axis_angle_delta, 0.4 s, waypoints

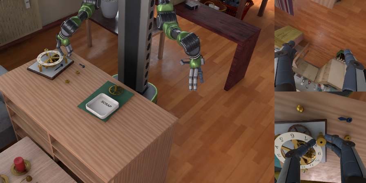R 480 -209 885, 1 1 -100, -2 100 1, 22, tips 0 -20 146, 12 19 147, -12 19 147. L 532 686 1057, 33 34 -88, -94 6 -33, 126, tips 0 75 145, 12 -74 147, -12 -74 147. Base. Camera 1766 920 2073, -68 -31 -67, -46 89 4

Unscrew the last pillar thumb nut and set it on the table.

right position: 0.1 0.0 0.0; rotation: -0.08 0.15 0.98 3.9; gripper: 0.3; thumb: 0.0 1.5 -0.5; index: 0.0 -1.2 -0.4; middle: 0.0 -1.1 -0.4
left position: 0.0 0.0 0.0; rotation: -1.00 -0.06 0.02 0.1
base: 0.0 0.0 0.0
